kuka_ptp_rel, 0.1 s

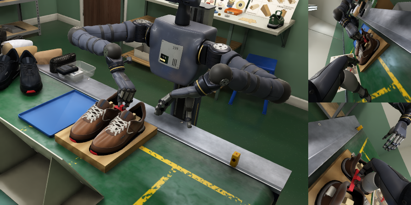R joints 89 30 -83 109 83 -57 -16, 487 32 921, 31 0 -95, -2 100 -1, 3, tips 16 34 125, 16 58 126, 6 45 63, -10 43 56, -22 42 51. L joints 83 73 -63 103 113 -70 -63, 520 301 1003, 41 1 -91, -7 100 -2, 96, tips 15 12 123, 21 -106 124, 4 -106 125, -13 -107 122, -28 -104 102. Torso joints 581. Base. Camera 1322 759 1608, -71 -49 -51, -61 79 9

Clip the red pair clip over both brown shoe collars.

R: GRIP(1.3)
R: SET_thumb({thumb_x -0.5, thumb_y -3.0, thumb_z 1.0})
R: SET_index({index_x -0.5, index_y 3.1, index_z 1.0})
